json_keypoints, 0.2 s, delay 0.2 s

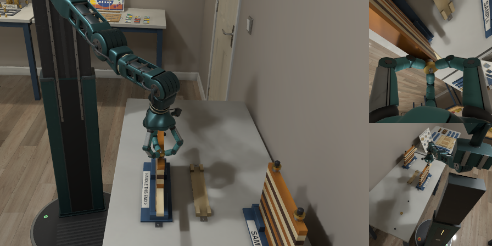R 576 274 226, 26 3 -97, 96 11 26, 22, tips 0 -21 135, 17 10 135, -16 9 136. Base. Camera 1446 61 864, -82 27 -50, 27 96 6
{"arm": {"points": [545.2, 270.6, 341.9, 555.6, 271.3, 220.5, 596.1, 276.1, 231.4], "thumb": [0.0, -20.5, 135.2], "index": [16.9, 9.7, 135.4], "middle": [-15.8, 9.1, 136.0]}, "base": [0.0, 0.0, 0.000]}

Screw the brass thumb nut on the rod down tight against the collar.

{"arm": {"points": [553.2, 292.4, 342.4, 565.4, 279.9, 222.9, 584.1, 261.2, 229.9], "thumb": [0.0, -15.8, 133.0], "index": [7.8, 6.7, 130.3], "middle": [-6.1, 4.0, 129.9]}}
